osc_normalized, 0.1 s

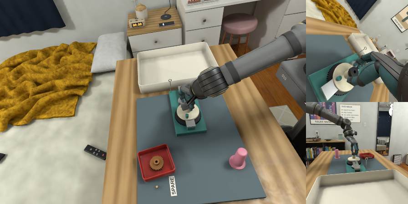R 582 51 108, 0 0 -100, 31 -95 0, 35, tips 14 16 105, 20 62 105, 5 64 105. Base. Camera 669 484 634, 6 -66 -75, -99 7 -14

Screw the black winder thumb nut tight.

[0.003, 0.001, -0.005, -0.001, 0.002, 0.312, 0.07, 0.000, 0.000, 0.000, 0.000, 0.000, 0.000, 0.000, 0.000, 0.000, 0.000, 0.000, 0.000]
